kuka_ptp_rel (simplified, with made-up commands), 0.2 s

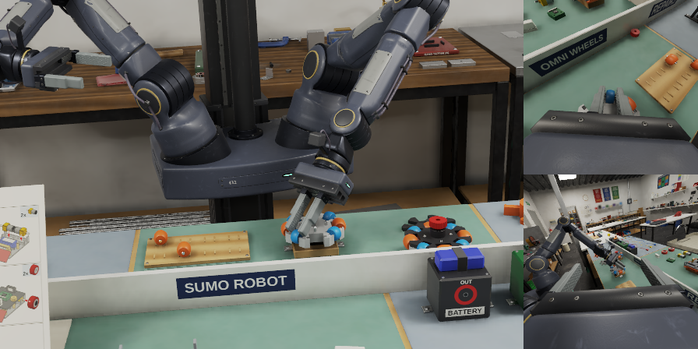R joints -42 -27 -85 104 42 90 74, 306 -362 340, 50 86 -7, 86 -51 -10, 110. L joints 9 51 27 104 38 -2 85, 550 -28 63, 44 -63 -64, -82 -58 0, 20. Torso joints 524. Base. Camera 1892 -384 717, -91 20 -37, 23 97 -5

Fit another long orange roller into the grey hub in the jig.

L: GRIP(30.1)
